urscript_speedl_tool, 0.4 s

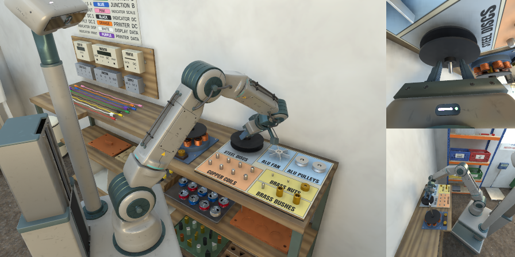R 206 601 993, -32 77 56, -87 -1 -50, 43. Base. Camera 668, -2 49 87, 100 4 0

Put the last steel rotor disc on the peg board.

speedl(in_tool([-0.003, 0.000, -0.004, 0.00, 0.00, 0.00]), a=5)
rq_move(154)
set_base([0.000, 0.000, 0.000])
